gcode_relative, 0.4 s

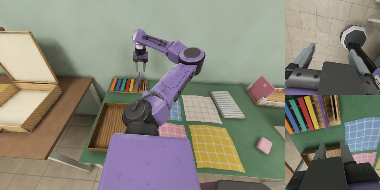R 113 -719 252, 0 0 -100, -100 0 0, 40. L 270 471 352, 0 0 -100, 0 -100 0, 94. Base. Head -86 48. Camera 56 -79 689, 5 -67 -74, -100 -7 0

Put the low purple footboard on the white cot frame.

T1 G91 G1 X11.7 Y-31.2 Z-59.3
M100 (base) -0.4 0.0 0.0
